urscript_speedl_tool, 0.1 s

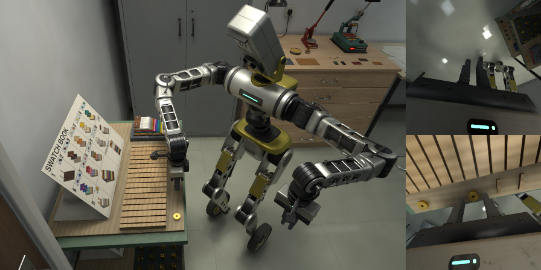R -59 867 717, 0 100 0, -8 0 100, 42. L 294 737 468, 0 100 0, -72 0 70, 14. Base. Camera 915, 3 65 76, 100 -5 0

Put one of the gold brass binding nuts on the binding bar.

speedl(in_tool([-0.001, 0.000, 0.052, 0.04, 0.06, -0.09]), a=5) # right
rq_move(158) # right
speedl(in_tool([0.000, 0.000, 0.000, 0.00, 0.00, 0.00]), a=5) # left
rq_move(223) # left
set_base([0.000, 0.000, 0.00])
